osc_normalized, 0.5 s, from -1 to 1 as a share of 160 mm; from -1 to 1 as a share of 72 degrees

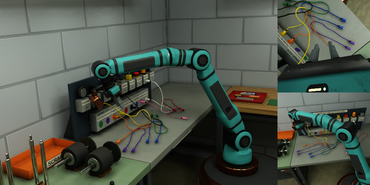R 441 639 198, -14 -40 -91, -94 33 0, 32. Camera -695 1761 668, 64 -72 -25, -75 -65 -5

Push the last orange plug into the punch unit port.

[-0.128, 0.065, -0.100, -0.003, -0.002, -0.599, 0.43]
